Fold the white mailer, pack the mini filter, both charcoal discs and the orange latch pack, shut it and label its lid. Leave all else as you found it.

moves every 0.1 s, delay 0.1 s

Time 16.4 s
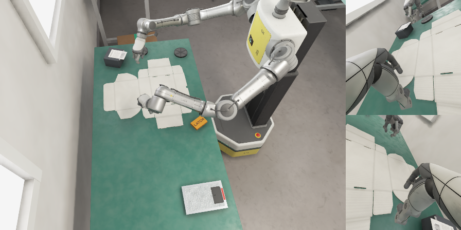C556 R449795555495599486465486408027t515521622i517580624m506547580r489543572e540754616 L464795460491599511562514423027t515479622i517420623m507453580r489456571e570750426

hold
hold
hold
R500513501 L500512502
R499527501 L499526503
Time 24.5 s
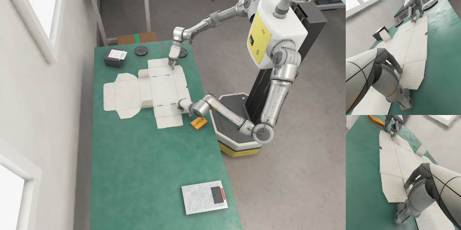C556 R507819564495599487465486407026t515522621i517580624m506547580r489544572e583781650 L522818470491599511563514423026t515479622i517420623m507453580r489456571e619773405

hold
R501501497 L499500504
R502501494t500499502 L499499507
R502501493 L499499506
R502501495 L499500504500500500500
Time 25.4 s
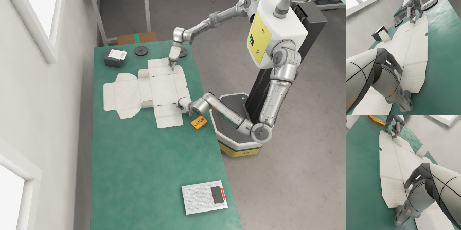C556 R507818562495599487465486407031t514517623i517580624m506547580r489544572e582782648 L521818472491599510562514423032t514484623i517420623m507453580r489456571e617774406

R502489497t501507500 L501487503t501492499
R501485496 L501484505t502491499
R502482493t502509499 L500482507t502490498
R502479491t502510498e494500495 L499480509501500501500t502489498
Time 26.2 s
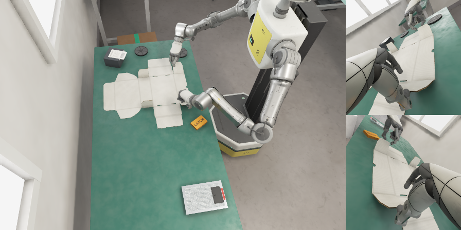C556 R509802555490596473466471410026t515522621i517580624m506547580r489544572e583783648 L521802479482596521560528425025t515477621i517420623m507453580r489456571e618773405

R506488473482500506500t502509499 L498488526515500511500
R506493472483501507500 L498493528514499511500t500497500
R507499471489506505500t500500501 L498498530509494508500t500501500
R506505472496510502500t500498501 L498504530504490503500t500503500
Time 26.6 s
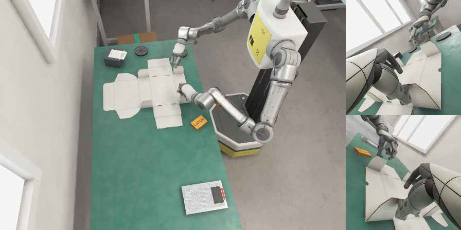C556 R510799543481587454466450420018t516529621i517580624m506547580r489544572e591792641 L519798492468587537557549434019t516471621i517420623m507453580r489456571e623784414

R504509474499512500500t499496501 L497510527501488501500t499504501
R503513477500512500500t499495501 L496514523500488501500t499504501
R503516481500512501500t499495501 L497516518500488500500t499504501
R503517484500511501500t499495501 L498518515499489500500t499504501
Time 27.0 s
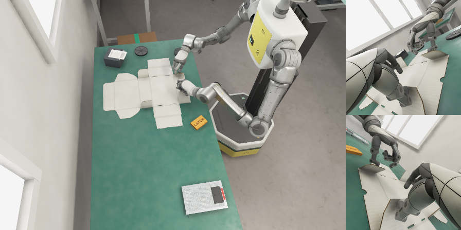C556 R511805533473586457453450427023t515525622i517580624m506547580r489544572e600803624 L517804501462587532567550445023t515475622i517420623m507453580r489456571e626798433

R503517488 L499517512t499504501
R502516491t500496500 L499516509t499504501
R501513495500501500500 L499514505500499500500
R501510497e505503493 L500510503
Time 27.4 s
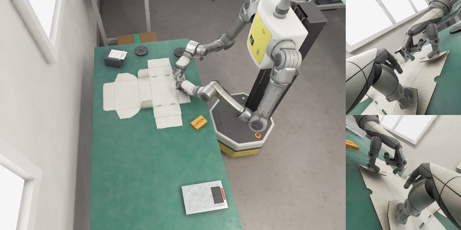C556 R512812529471586459449450430026t515521622i517580624m506547580r489544572e605806617 L516811505460587529570550449027t515479623i517420623m507453580r489456571e629803442

Re503502495 L501505502
R501501500
L501499500t500501499
R500498501 L501497500
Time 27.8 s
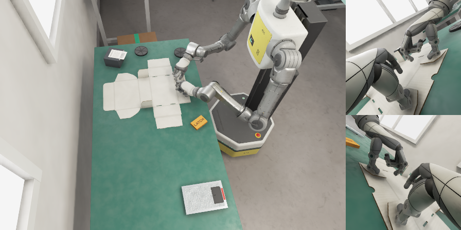C556 R512813529471586459449450430027t515521622i517580624m506547580r489544572e606806616 L516812506460587529570550449028t515480623i517420623m507453580r489456571e629803442

R500490503501497500500t500499501 L501490498499503500500t500500499
R500480505502494499500 L501480495499506499500
R499474510504492498500t500500501 L502474490497508497500e478480469
R498472514505491497500 L503472486496509495500t500499500e475475464
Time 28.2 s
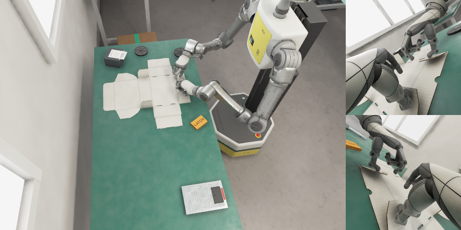C556 R512806531475588460454453425028t515520623i517580624m506547580r489544572e598803622 L516805503464588530567547443028t515480622i517420623m507453580r489456571e624798434

R498472519505491496500t500501500 L504472482496509495500
R497474522506491496500 L503473478495509495500
R493478523506492497500 L500478476495508495500
R489483522505494497500 L496483475496506495500
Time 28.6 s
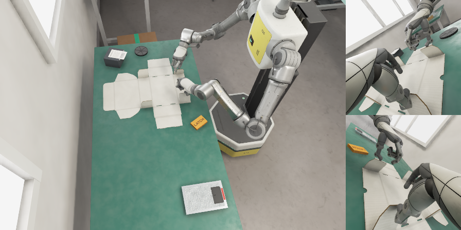C556 R510796540484592466462462416027t515521623i517580624m506547580r489544572e584792635 L517795494474593527562538432027t515479622i517420623m507453580r489456571e615785418

R487485522505495497500e477477516 L494486475496505496500
R486487522505495498500 L493487475496504496500
R484493521505497498500 L491492475496503496500
R482498520505499498500 L489497476496501497500
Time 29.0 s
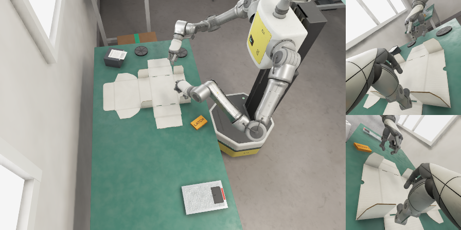C556 R504791549489595472466470411027t515521623i517580624m506547580r489544572e576782642 L514790483481595523560530426027t515479622i517420623m507453580r489456571e610773408

R481500520504500498500 L488501476497500497500
R481501520504501498500 L488502476497500497500
R482504519505500499500 L488504476496500497500
R482507519505500499500 L488506477496500497500
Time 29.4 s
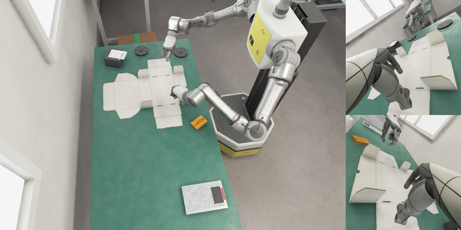C556 R495792558492597478465477409027t515521623i517580624m506547580r489544572e571776644 L509792472486597518561523424027t515479622i517420623m507453580r489456571e607767405

R482508519504500499500 L489508477496500498500
R482509520504500498500 L489508476496500498500
R483510520504500499500 L490510476497500498500
R484512519503501499500 L490512477498500498500
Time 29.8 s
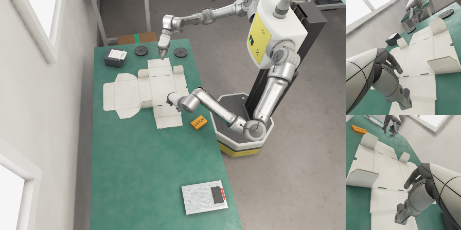C556 R487797567494599484465483408027t515521623i517580624m506547580r489544572e567772645 L504796461489599513562517423027t515479622i517420623m507453580r489456571e604763404

R485513519502501499500 L491513478498499499500
R485514520502500500500 L491515477498499499500
R483522522 L490523474
R481531523 L488530473499500500500
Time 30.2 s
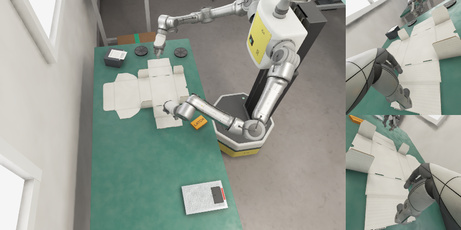C556 R479805576495599486465485408027t515521623i517580624m506547580r489544572e565771645 L499804451491599512562514423027t515479622i517420623m507453580r489456571e602763404

R484532517 L490531479
R490527510 L494527488
R497521504 L499521495
R501515502 L501515498
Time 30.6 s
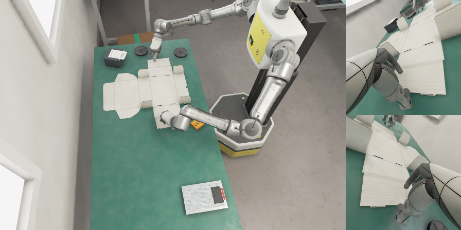C556 R474817581495599486465485408027t515521623i517580624m506547580r489544572e565772642 L496816444492599511562514423027t515479622i517420623m507453580r489456571e601766408

R502508500 L501508500
R501503500
hold
Lt500500501
R501502499 L500500501
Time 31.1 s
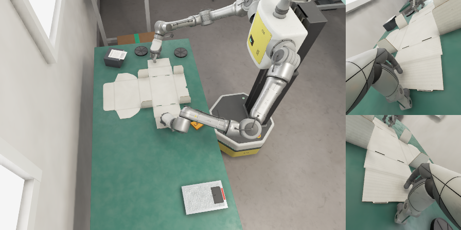C556 R474819581495599487465486408026t515521622i517580624m506547580r489544572e565773642 L496819444491599511562514423027t515479622i517420623m507453580r489456571e601766408

R501502495 L498499504
R501501492 L496499507
R501501492 L497500506500501500500
R501501494 L499500504
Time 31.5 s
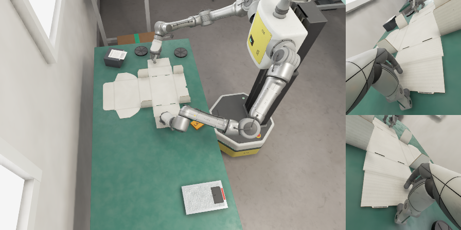C556 R474819579495599487465486407028t515519622i517580624m506547580r489544572e564773641 L495818446492599511562514423029t515481622i517420623m507453580r489456571e599766409

R502502495 L500500504t500497500
R502502495t501504501 L500500505
R502498496t501505501 L500496504t501495500
R502494496t501507501 L501492504t501493500
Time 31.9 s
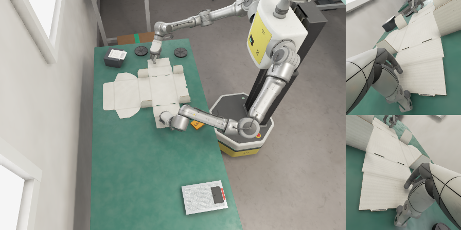C556 R474818578495599487465486407031t514516622i517580624m506547580r489544572e564773640 L495818447492599510562513422031t514484623i517420623m507453580r489456571e599766410

R502489496499501500500t502509501 L501488504t501492499
R503485495t502510500 L501485505t502491499
R503482493t502512499 L500482507t502489498
R503480491t503514498 L500481509501499501500t502488498
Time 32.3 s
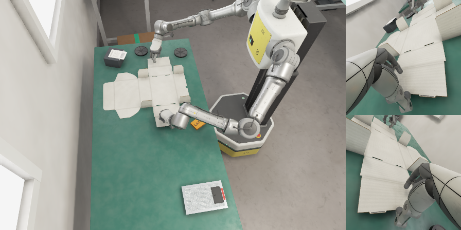C556 R474813577495599487464486408033t513514625i517580624m506547580r489544572e564772641 L495812447491599510562513422033t514485623i517420623m507453580r489456571e599764408

R503478488494500502500t503515497 L500479511505499504500t502486497
R504479487488500504500t503516496 L500479514510500507500t503486497
R505481484485500505500t504518496 L500481517513500509500t503485497
R506484480485500505500t504519496 L500485519513500510500t503485498
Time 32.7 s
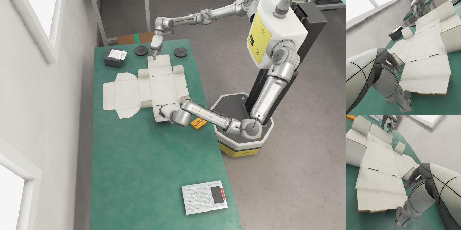C556 R475804573490596475466473410028t515519622i517580624m506547580r489544572e566773643 L494803452483596521560527425028t515480621i517420623m507453580r489456571e601765407

R506488480485501505500t503514497 L500488518513500509500t502488499
R505490481486501505500 L499489518512500509500t501493500
R505482481488500504500t501503500 L499483519510499508500t500498501
R506474478491500504500t500500501 L500475523507500506500t500501501
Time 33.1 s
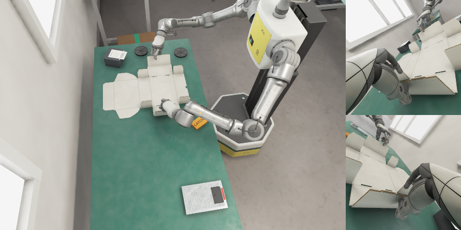C556 R477798564484589457468454417016t517531620i517580624m506547580r489544572e570778641 L493797461471589536556546431018t516471621i517420623m507453580r489456571e605771409

R506474474495500502500t500498501 L499474527504500503500t500502501
R506477471t499496501 L497477530t499503500
R506481466499500500500t499495501e490503482 L495482534t499503500
R506486464t499495501e491505479 L495485536t499503500
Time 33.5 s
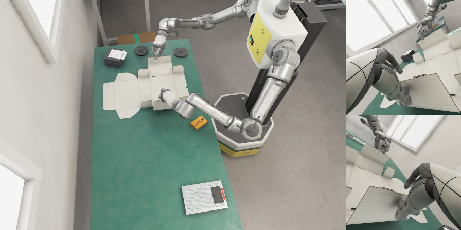C556 R479788551482587453469450419021t516526621i517580624m506547580r489544572e568779636 L491787473469587539554550432023t516475622i517420623m507453580r489456571e601771412

R506491463t499496501e491505478 L496490537t500503501
R507495465e493505479 L496495535
R505498476t500497501e495505484 L498499525t500502501
L500499511
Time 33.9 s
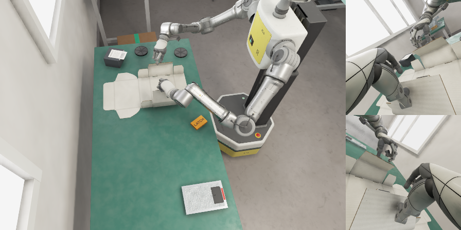C556 R481785537482587453469450419025t515522622i517580624m506547580r489544572e565781628 L489785487469587539554550432025t515478622i517420623m507453580r489456571e596773418

R499497515502497499500 L503496486498503499500t500502500
R496493536505494498500 L506493465496506497500
R494492541508491498500 L507492459493509495500
R495492535510490497500 L506493464491511494500
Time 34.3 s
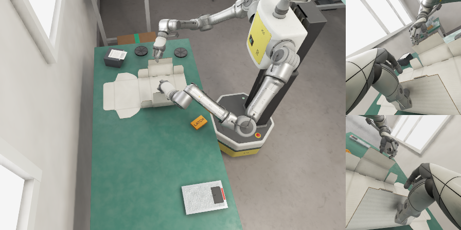C556 R480784549487590458474457414027t515520622i517580624m506547581r489544572e561774635 L491783476476590535551543425028t515480622i517420623m507453580r489456571e595766411

R497491524510490497500 L504490476492510495500
R500489514508492498500 L503488487493508496500
R501487509507493499500 L503487492493507496500t500499500
R501488507506494499500t500501500 L503488494494506497500
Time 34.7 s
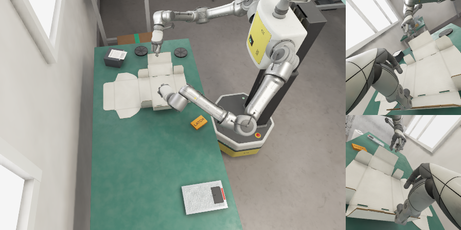C556 R479780557495595469485469406027t515520622i517580624m506547581r489544572e555764638 L493779468486595528543531415027t515480622i517420623m507453580r489456571e590756408

R500492504504496499500 L502492496496504498500
hold
hold
hold
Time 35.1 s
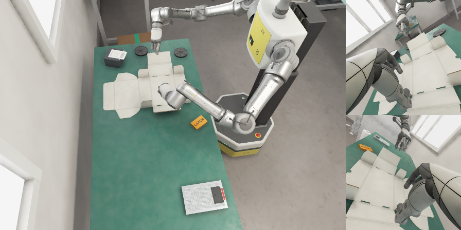C556 R479778558497596472488472405026t515521622i517580624m506547581r489544572e553762638 L493777467488596525540527413027t515479622i517420623m507453580r489456571e588754408

hold
Lt499502503i499496505
Lt498510509i499486510
Lt495522511i499476511
Lt495525508i501475506
Lt496520502i501486502
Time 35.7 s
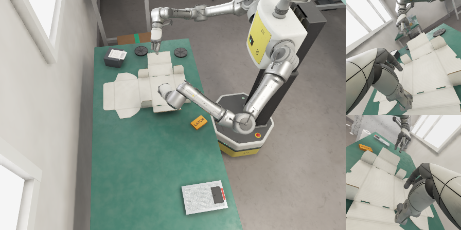C556 R479778558497596472488472405026t515521622i517580624m506547581r489544572e553762638 L493777467488596525540527413052t511494633i515399635m507453580r489456571e588754408

Li501493499
Lt499505499
hold
hold
Rt499498503i499504504
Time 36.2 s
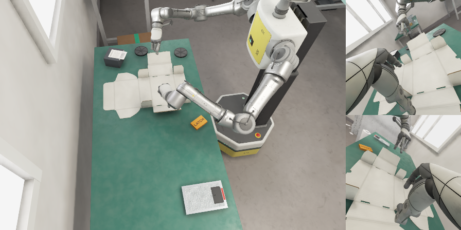C556 R479778558497596472488472405026t515521622i517580624m506547581r489544572e553762638 L493777467488596525540527413074t509510633i516388634m507453580r489456571e588754408

Rt497490509i498514510
Rt495478512i499525511
Rt495475508i501525506
Rt497480501i502514501
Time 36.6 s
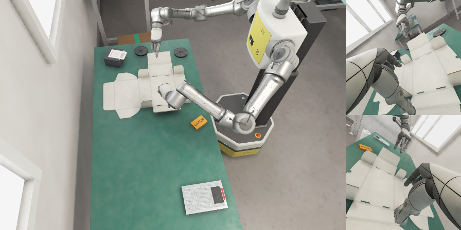C556 R479778558497596472488472405059t510501635i515606636m506547581r489544572e553762638 L493777467488596525540527413074t509510633i516388634m507453580r489456571e588754408

Ri501507499
Rt499495498
hold
R500500500t501504501i500498501 L501501502
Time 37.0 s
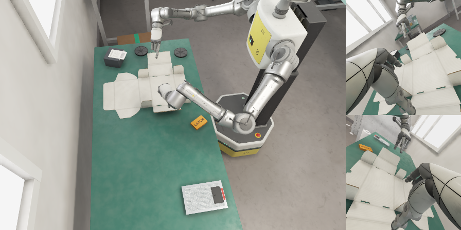C556 R479778558497596472488472405072t509491633i516611635m506547581r489544572e553762638 L493777467488596525540527413074t509510633i516388634m507453580r489456571e588754408

R494503496502498502500t501508501i500495501 L500508511499497499500
R488507491503496503500t502511501i500492501 L499516522497493498500
R484509488503495503500t502511500i500491500 L498522531496490497500
R483509489504496503500t502510500i500490500 L497526536495488496500
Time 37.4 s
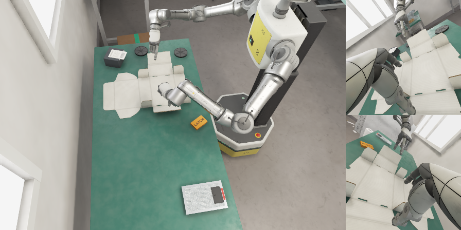C556 R474781555495597475493475403057t511502634i517602636m506547581r489544572e549760632 L492784475490597520549523416074t509510633i516388634m507453580r489456571e587757411

R484509489504496504500t502510500i500490499 L497528538495487496500
R484508489504496504500t502511500i500490500 L498529539495487497500
R484508489504495504500t502511500i500490500 L498529539494488497500
R484508489504495504500t502511500i500489500 L498529539494488496500e488523536
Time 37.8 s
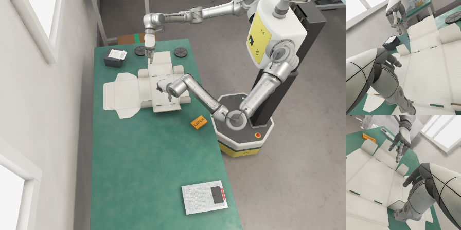C556 R466785550492598481501481402037t513515634i517589636m506547581r489544572e543756623 L490797491493599511565513425074t509510633i516388634m507453580r489456571e583765421

R484509488503496504500t502509500i500489500 L497529538495487496500
R484508489503496504500t501508500i499493500 L497528537495488497500
R484509489504496504500t500504499i501493499m500500499r500500499 L498523532495490498500
R484508488504496504500t499495500i500499500m500499500 L499519525496492498500
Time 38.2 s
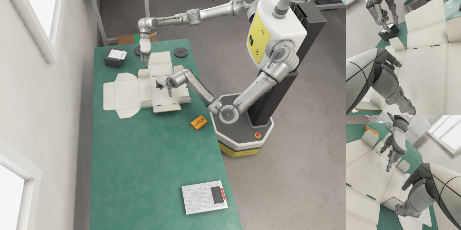C556 R458790545488598485509486401022t514525634i516579635m506547580r489544572e538752613 L489809506498600503577504437074t509510633i516388634m507453580r489456571e579774437

R485507488504496504500t500497500i500497500 L500518513498495499500
R487507490504496504500t500501501 L501516504
R493504493t501510499i501491498m500500499 L501514500
Rt502523495i502479494m500500497r500500497 L501512500
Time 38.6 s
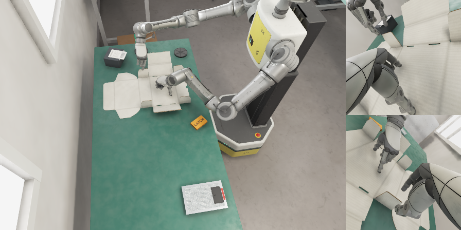C556 R452794541485598489515491402020t514525634i517575635m507546580r489544571e534747603 L488816510499600501580502440074t509510633i516388634m507453580r489456571e579777442

Rt500501500i499501500m500501500r500500501 L501510500
Rr500500501 L502512500
L502513499t500497501
R500500499
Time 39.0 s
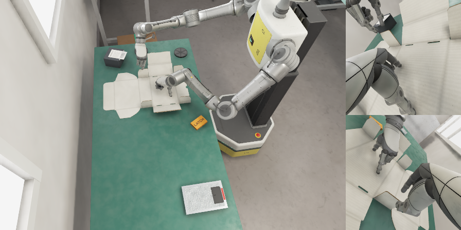C556 R453793541484598489514491401018t515527634i516575635m507547580r489544571e534747603 L488817510499600500580501440077t508513632i516388634m507453580r489456571e578777443

Lt501495501
Li501500500
Lt501494502
hold
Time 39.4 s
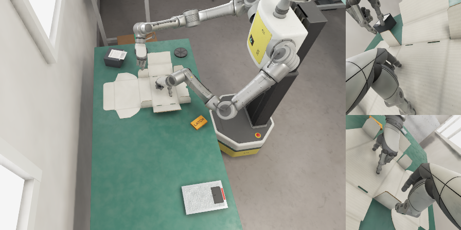C556 R452793541484598489514491401020t514525634i516576635m507547580r489544571e534747603 L488817510499600500580501440077t508513632i516387634m507453580r489456571e578777443

Lt501493502
Lt501493502
Lt501492502i502501500
hold
